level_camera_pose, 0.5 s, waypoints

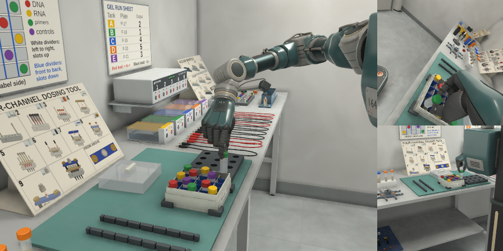R 87 313 806, -2 100 -1, -35 -1 -94, 8, tips 15 31 124, 16 63 125, 7 45 63, -10 43 56, -22 42 51. Camera 439, 0 28 96, 100 2 0
R522578452498600499465499406008t500500500i500500500m500500500r500500500l500500500

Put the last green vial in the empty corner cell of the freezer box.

R522580452498600499465498406000t501510497i502489497r500500501
